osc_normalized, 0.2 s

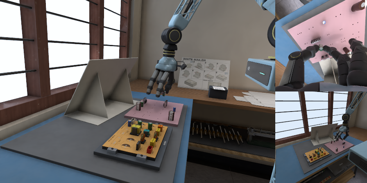R 532 -121 119, 3 0 -100, 40 92 1, 10, tips 0 -18 175, 30 96 176, 0 15 177, -30 95 176. Base. Camera 346 827 330, 33 -92 -23, -94 -35 6

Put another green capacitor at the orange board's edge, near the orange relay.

[-0.051, 0.264, 0.001, -0.009, 0.024, 0.474, 1.00, 0.000, 0.000, 0.000, 0.000, -0.006, 0.002, 0.000, 0.000, 0.000, 0.000, 0.000, 0.000, 0.000, 0.000, 0.000]
